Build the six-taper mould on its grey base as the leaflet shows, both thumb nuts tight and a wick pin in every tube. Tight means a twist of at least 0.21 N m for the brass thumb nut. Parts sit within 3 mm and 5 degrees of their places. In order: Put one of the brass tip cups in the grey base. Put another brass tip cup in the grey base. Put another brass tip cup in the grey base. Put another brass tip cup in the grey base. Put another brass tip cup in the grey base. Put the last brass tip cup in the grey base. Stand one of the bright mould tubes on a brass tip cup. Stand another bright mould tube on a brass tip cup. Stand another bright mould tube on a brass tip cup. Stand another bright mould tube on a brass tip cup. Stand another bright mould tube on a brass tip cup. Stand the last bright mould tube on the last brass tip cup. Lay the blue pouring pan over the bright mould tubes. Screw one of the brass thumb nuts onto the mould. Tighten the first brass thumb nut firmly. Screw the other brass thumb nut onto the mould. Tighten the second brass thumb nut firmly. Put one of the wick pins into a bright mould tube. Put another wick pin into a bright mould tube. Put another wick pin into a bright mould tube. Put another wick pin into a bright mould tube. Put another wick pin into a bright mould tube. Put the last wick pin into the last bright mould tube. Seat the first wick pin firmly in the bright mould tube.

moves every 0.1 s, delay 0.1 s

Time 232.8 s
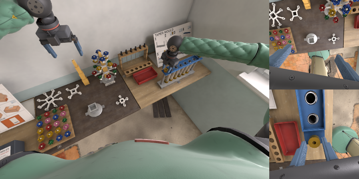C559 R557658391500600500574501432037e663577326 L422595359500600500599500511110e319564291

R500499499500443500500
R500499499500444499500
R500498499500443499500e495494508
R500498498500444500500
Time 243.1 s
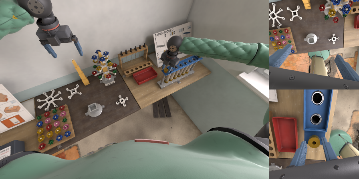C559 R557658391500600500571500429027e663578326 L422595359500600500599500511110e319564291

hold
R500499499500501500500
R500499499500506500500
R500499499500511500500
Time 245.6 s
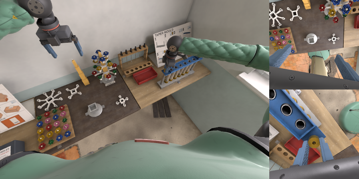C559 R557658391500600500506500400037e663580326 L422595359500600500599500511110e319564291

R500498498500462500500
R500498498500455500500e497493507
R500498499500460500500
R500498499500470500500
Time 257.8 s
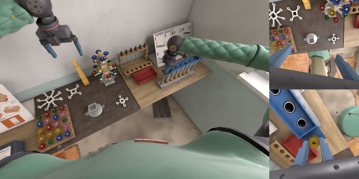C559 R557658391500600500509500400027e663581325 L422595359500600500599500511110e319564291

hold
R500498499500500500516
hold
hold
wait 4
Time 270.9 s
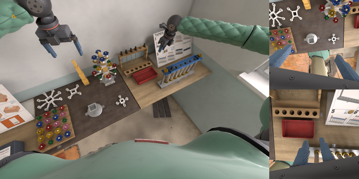C559 R546643431487598517579500561028e648572343 L422594359500600500599500511110e319564291

R471499546500526500500e448508538
R471500548501527500500e445507537
R473502547501526500500e444507534
R473505545501526500500
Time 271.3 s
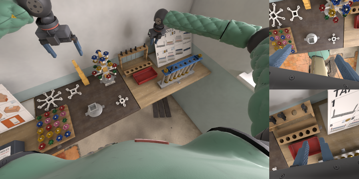C559 R534645451494598520596500527028e629575357 L422595359500600500599500511110e319564291

R474509544501526500500
R480517535501523500500
R487524524501520500500
R495525512500514500500e465514510
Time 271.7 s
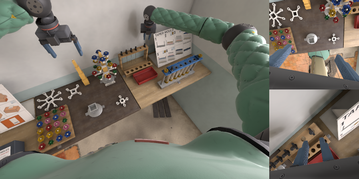C559 R524650468502598520600500492028e610579366 L423595359500600500599500511110e319564290

R500519503500506500500
R503511500
R502505498501500500500
hold
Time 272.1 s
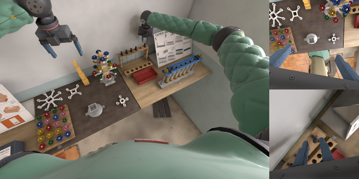C559 R523658470503598520599500483028e607582366 L423595358500600500599500511110e319564290

hold
hold
hold
R502498499
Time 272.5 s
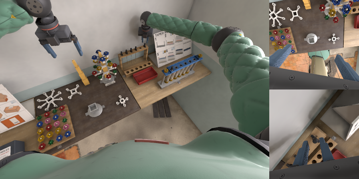C559 R523658470504598521599500483028e607582366 L422595359500600500599500511110e319564290

R504498499
hold
hold
hold
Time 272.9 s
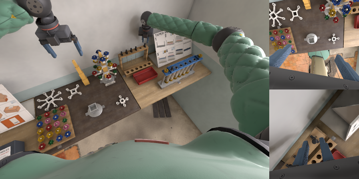C559 R524658470504598521599500483028e607582366 L423595359500600500599500511110e319564291

hold
R500503499
R500507499
R501512499
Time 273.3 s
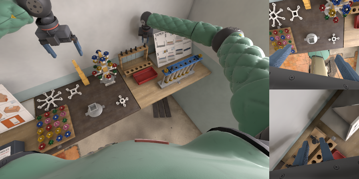C559 R523660471504598520599500483028e607583366 L422595359500600500599500511110e319564291

R501514499
R501513498
R501508498500500500472
hold
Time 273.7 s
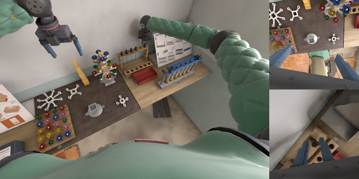C559 R523665470504598520599500483020e606585366 L423595359500600500599500511110e319564290

R502499499
R502499499
R501497499
R501490499
R501480499500499500500
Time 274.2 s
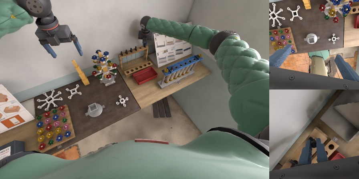C559 R523665470504598520599500483012e606585366 L423595359500600500599500511110e319564291

R501464499500493500500e498484505
R500450498500485500500e502476506
R500441499500481500500
R500441498500480500500
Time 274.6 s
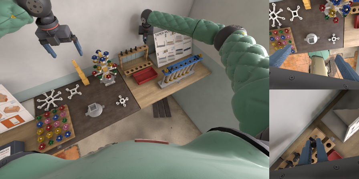C559 R523649470501598521600500497012e611575366 L423595358500600500599500511110e319564290

R501441498500480500500
R503446496499481500500e501478503
R510452487499481501500e512479498
R520462476500482500500e523487491
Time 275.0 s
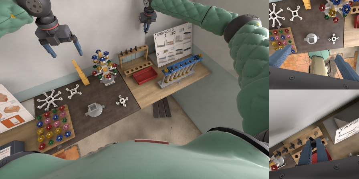C559 R524625469495598520597500526012e617565365 L422595359500600500599500511110e319564291

R530474466500481500500e534495483
R536481458500480500500e541496478
R539488454499480501500e542499474
R539491453499480500500e541499472
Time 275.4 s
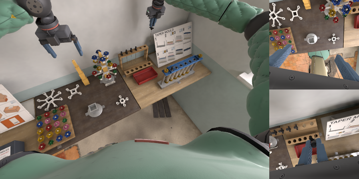C559 R535615455490598519586499552012e637561355 L423594359500600500599500511110e319564291

R539493454499479500500
R537495455499479500500
R537494454499480500500
R537494454500480500500
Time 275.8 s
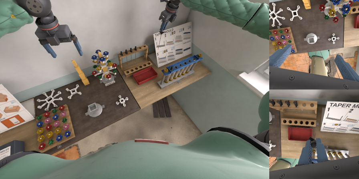C559 R551612436485598514566499575012e655561339 L422594359500600500599500511110e319564291

R537494454500480500500e533495465
R539495452499479500500
R538497453499479500500
R537501454499480500500
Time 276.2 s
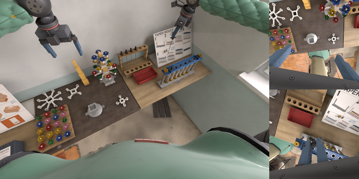C559 R566610417481598509541499591012e670558321 L422594359500600500599500511110e318564291

R530510462499482500500
R522517472499485500500
R511518484500491500500
R503515494500495500500
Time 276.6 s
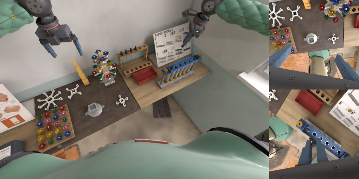C559 R578616403479598504517500598012e677559310 L422594360500600500599500511110e318564292

R499508498
hold
hold
hold
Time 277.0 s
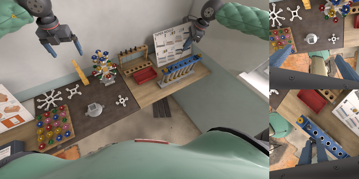C559 R578619403479598503515500599012e678559309 L422595359500600500599500511110e319564291

hold
hold
hold
R497498499
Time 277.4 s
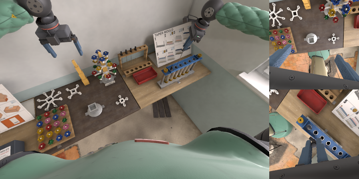C559 R578618403479598503516500599012e678559309 L422594360500600500599500511110e318564292

R497498499
hold
hold
hold
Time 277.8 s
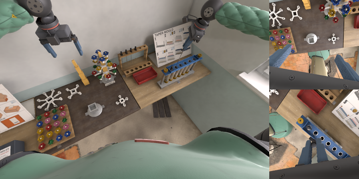C559 R577618403479598503516500599012e677559309 L422594359500600500599500511110e318564292

R500504498
R501512497e497503505
R501524498e496506506
R500534499e494511508
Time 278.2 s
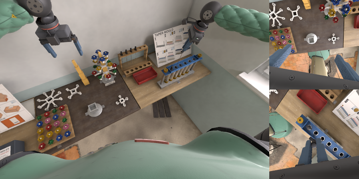C559 R578626403479598503516500599012e678560309 L422594360500600500599500511110e318564292

R499544499e493515509
R499549498e492516510
R499546499
R499541499
